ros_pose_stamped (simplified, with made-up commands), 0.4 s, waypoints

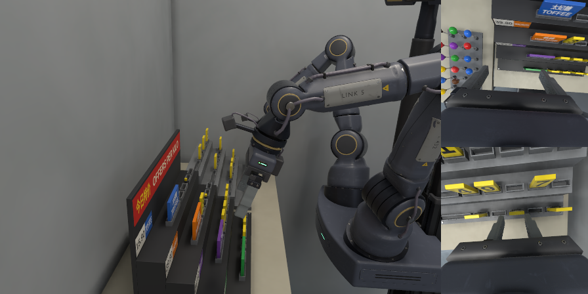R 399 -353 106, 34 0 -94, -1 -100 0, 42. L 424 332 274, 34 0 -94, 0 -100 0, 107. Base. Camera 421 1008 620, 7 -94 -33, -100 -8 2
right_pose: {position: {x: 0.3991, y: -0.3534, z: 0.1061}, orientation: {x: -0.985, y: 0.003, z: -0.173, w: 0.000}}
right_gripper: {position: 0.0419}
left_pose: {position: {x: 0.4242, y: 0.3321, z: 0.2739}, orientation: {x: -0.985, y: 0.002, z: -0.172, w: 0.000}}
left_gripper: {position: 0.1070}
base: {forward: 0.0000, left: 0.0000, turn_left: 0.000}

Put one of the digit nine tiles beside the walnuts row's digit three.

right_pose: {position: {x: 0.4037, y: -0.3611, z: 0.0981}, orientation: {x: -0.985, y: 0.002, z: -0.171, w: 0.001}}
left_pose: {position: {x: 0.4241, y: 0.3329, z: 0.2738}, orientation: {x: -0.986, y: 0.002, z: -0.169, w: 0.002}}
base: {forward: -0.0001, left: -0.0002, turn_left: 0.000}
